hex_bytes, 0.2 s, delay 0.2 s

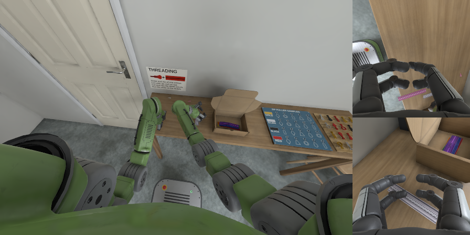R 190 712 509, 71 64 29, 37 1 -93, 18, tips 18 -17 131, 18 17 131, -18 17 131, -18 -17 131. L -108 670 414, 3 97 26, 29 -26 92, 0, tips 0 -1 147, 18 -11 108, -18 -11 109, -18 12 109. Base. Camera 749, 0 83 56, 100 0 0

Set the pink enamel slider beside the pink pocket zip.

7F17E38047F88017F6DB480080080080080080080080080080080080081780E8168097F77FEFFF800800800800800800800800800800800800A2B9957FA
